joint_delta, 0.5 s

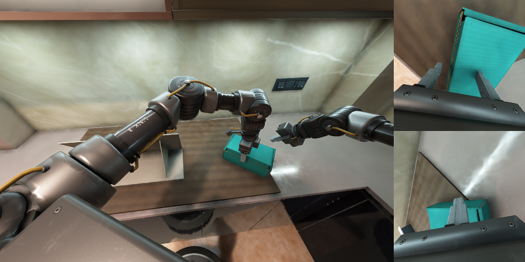R joints 97 25 -117 70 -35 14 -21, 725 -160 121, 35 43 -83, -15 -85 -50, 0. L joints 96 -5 -104 66 -71 8 63, 589 -39 108, 9 -12 -99, 98 -16 11, 75. Torso joints 771. Base. Head 22 42. Camera 128 32 614, 69 28 -67, 37 -93 0

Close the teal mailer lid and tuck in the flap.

R500499500498500501500501 L476499491495513486495499 B500500500
